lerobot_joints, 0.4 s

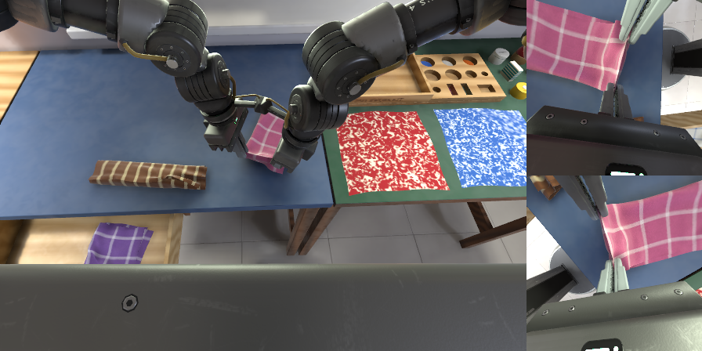R joints 102 11 -117 121 -51 -12 126, 425 -36 843, 11 24 -96, 93 -36 1, 4. L joints 101 15 -117 109 -49 6 77, 454 50 843, -7 -25 -97, -96 28 0, 4. Torso joints 680. Base. Head 0 62. Camera 115 0 1356, 47 0 -88, 0 -100 0
{"right_j1.pos": 101.8, "right_j2.pos": 11.1, "right_j3.pos": -117.4, "right_j4.pos": 120.7, "right_j5.pos": -50.8, "right_j6.pos": -12.0, "right_j7.pos": 125.9, "right_grip.pos": 3, "left_j1.pos": 100.8, "left_j2.pos": 14.9, "left_j3.pos": -117.2, "left_j4.pos": 109.0, "left_j5.pos": -49.0, "left_j6.pos": 5.7, "left_j7.pos": 76.6, "left_grip.pos": 4, "t1.pos": 679.7, "forward.pos": 0.0, "left.pos": 0.0, "turn_left.pos": 0.0, "pan.pos": -0.1, "tilt.pos": 61.9}

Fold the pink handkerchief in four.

{"right_j1.pos": 105.1, "right_j2.pos": 13.1, "right_j3.pos": -115.4, "right_j4.pos": 120.6, "right_j5.pos": -51.6, "right_j6.pos": -6.6, "right_j7.pos": 123.2, "right_grip.pos": 5, "left_j1.pos": 103.8, "left_j2.pos": 14.8, "left_j3.pos": -115.4, "left_j4.pos": 108.4, "left_j5.pos": -50.8, "left_j6.pos": 9.8, "left_j7.pos": 76.3, "left_grip.pos": 5, "t1.pos": 679.8, "forward.pos": 0.0, "left.pos": 0.0, "turn_left.pos": 0.0, "pan.pos": -0.2, "tilt.pos": 62.0}
